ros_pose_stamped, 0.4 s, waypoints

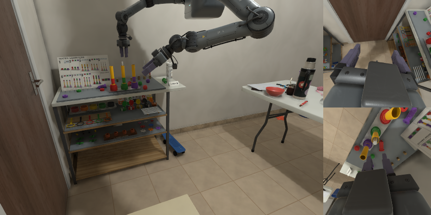R 545 -279 1118, 1 0 -100, 91 -42 1, 30. L 357 320 1123, 78 0 -62, 0 -100 0, 94. Base. Camera 326 1249 1326, -5 -91 -41, -100 6 0
right_pose: {position: {x: 0.5448, y: -0.2785, z: 1.1178}, orientation: {x: 0.842, y: 0.539, z: 0.004, w: 0.004}}
right_gripper: {position: 0.0305}
left_pose: {position: {x: 0.3569, y: 0.3202, z: 1.1235}, orientation: {x: 0.901, y: 0.000, z: 0.435, w: 0.000}}
left_gripper: {position: 0.0940}
base: {forward: 0.0000, left: 0.0000, turn_left: 0.000}

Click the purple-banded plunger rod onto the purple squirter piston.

right_pose: {position: {x: 0.4824, y: -0.4130, z: 1.1118}, orientation: {x: 0.842, y: 0.539, z: 0.000, w: 0.000}}
left_pose: {position: {x: 0.3569, y: 0.3203, z: 1.1234}, orientation: {x: 0.901, y: 0.000, z: 0.435, w: 0.000}}
base: {forward: 0.0000, left: -0.0001, turn_left: 0.000}
